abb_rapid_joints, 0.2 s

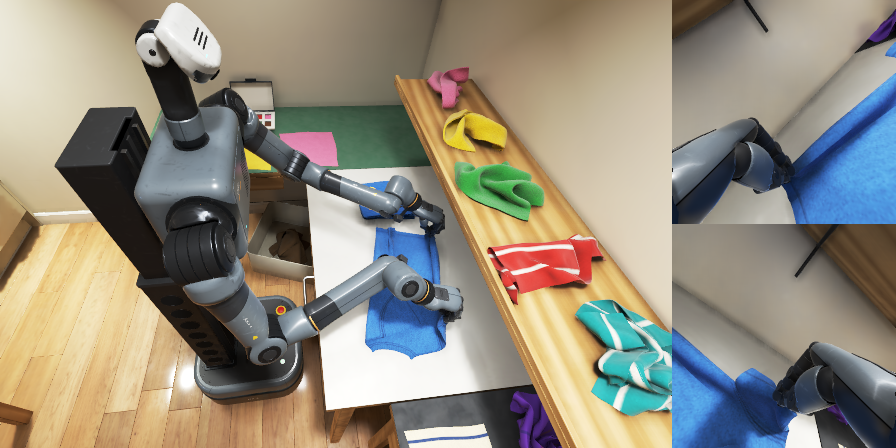R joints 10 14 -15 102 -11 -63 34, 630 -236 902, 25 -5 -97, 95 -18 25, 0, tips 13 44 123, 23 44 123, 6 54 126, -13 48 121. L joints 32 16 -35 75 11 -44 26, 706 60 853, 23 -8 -97, -92 32 -24, 0, tips 13 -43 123, 23 -45 123, 6 -56 126, -13 -48 121. Torso joints 694. Base. Camera 240 -573 1721, 13 63 -77, 99 -14 5
T_ROB_R: MoveAbsJ [10.1,13.9,-15.1,101.7,-11.2,-62.9,34.3], vmax, fine, tool0;
T_ROB_R: g_MoveTo 0.0;
T_ROB_R: Set_thumb [12.7,44.0,123.3];
T_ROB_R: Set_index [23.2,43.8,122.5];
T_ROB_R: Set_middle [5.6,54.1,126.4];
T_ROB_R: Set_ring [-12.6,47.8,121.3];
T_ROB_L: MoveAbsJ [31.7,15.6,-34.9,74.7,11.0,-43.6,25.5], vmax, fine, tool0;
T_ROB_L: g_MoveTo 0.0;
T_ROB_L: Set_thumb [12.8,-43.4,123.0];
T_ROB_L: Set_index [23.3,-44.7,122.9];
T_ROB_L: Set_middle [5.6,-55.8,126.4];
T_ROB_L: Set_ring [-12.6,-47.9,121.3];
Set_torso [693.5];
Set_base [0.0,0.0,0.0];

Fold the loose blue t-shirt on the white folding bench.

T_ROB_R: MoveAbsJ [6.8,12.2,-17.3,105.0,-19.2,-64.3,40.2], vmax, fine, tool0;
T_ROB_R: Set_thumb [23.2,81.8,101.9];
T_ROB_R: Set_index [21.8,26.2,113.0];
T_ROB_R: Set_middle [5.6,38.8,118.4];
T_ROB_R: Set_ring [-13.1,48.4,121.1];
T_ROB_L: MoveAbsJ [29.2,16.0,-34.5,77.3,8.5,-42.0,26.5], vmax, fine, tool0;
T_ROB_L: Set_thumb [23.1,-80.2,101.8];
T_ROB_L: Set_index [21.9,-26.1,112.4];
T_ROB_L: Set_middle [5.6,-39.5,118.3];
T_ROB_L: Set_ring [-12.2,-47.9,121.3];
